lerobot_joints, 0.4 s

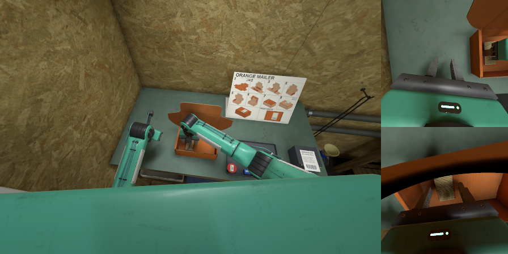R joints 30 8 -57 73 29 -85 60, 532 -21 34, 0 -1 -100, -19 -98 1, 68. L joints 1 5 -14 106 3 -78 -10, 545 168 135, 46 -9 -88, -40 -91 -12, 31. Torso joints 924. Base. Head -3 58. Camera 125 -3 851, 53 -3 -85, -5 -100 0
{"right_j1.pos": 30.4, "right_j2.pos": 8.2, "right_j3.pos": -57.3, "right_j4.pos": 72.5, "right_j5.pos": 29.3, "right_j6.pos": -84.8, "right_j7.pos": 59.8, "right_grip.pos": 62, "left_j1.pos": 1.1, "left_j2.pos": 5.3, "left_j3.pos": -14.2, "left_j4.pos": 106.5, "left_j5.pos": 3.3, "left_j6.pos": -77.9, "left_j7.pos": -9.8, "left_grip.pos": 28, "t1.pos": 924.1, "forward.pos": 0.0, "left.pos": 0.0, "turn_left.pos": 0.0, "pan.pos": -2.9, "tilt.pos": 57.6}

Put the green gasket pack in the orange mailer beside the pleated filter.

{"right_j1.pos": 32.3, "right_j2.pos": 13.0, "right_j3.pos": -55.4, "right_j4.pos": 86.0, "right_j5.pos": 33.4, "right_j6.pos": -95.5, "right_j7.pos": 60.5, "right_grip.pos": 62, "left_j1.pos": 1.1, "left_j2.pos": 5.2, "left_j3.pos": -14.2, "left_j4.pos": 106.4, "left_j5.pos": 3.2, "left_j6.pos": -77.8, "left_j7.pos": -9.8, "left_grip.pos": 28, "t1.pos": 924.8, "forward.pos": 0.0, "left.pos": 0.0, "turn_left.pos": 0.0, "pan.pos": -2.8, "tilt.pos": 57.6}
